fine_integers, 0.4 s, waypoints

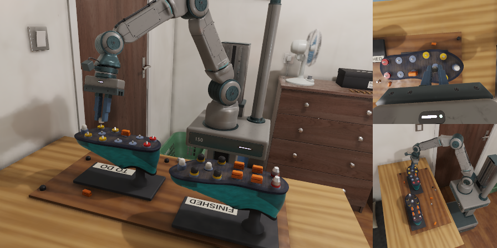R 545 -291 1045, 29 2 -96, 7 -100 0, 14. Base. Camera 1203 183 1334, -89 -27 -36, -31 95 6
54485,-29126,104492,-30982,-1050,-4587,1411,0,0,0

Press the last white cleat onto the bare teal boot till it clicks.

54400,-29129,101905,-30977,-1046,-4587,19,-8,0,-1
